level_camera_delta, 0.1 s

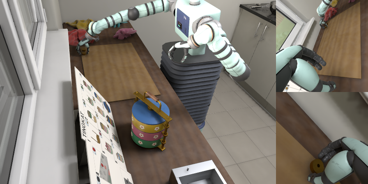R -350 769 1391, 0 100 -1, -96 0 -27, 38, tips 13 14 105, 18 64 105, 3 65 105. L 222 522 928, -7 100 4, 86 9 -50, 38, tips 13 -14 104, 18 -65 105, 4 -65 105. Base. Camera 796, 3 62 78, 100 -5 0

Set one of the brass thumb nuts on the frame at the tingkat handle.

R500503500500500500500t500500500i500500501m500501500 L500500500500500500501t500500500i500500500m500500500 B500500500
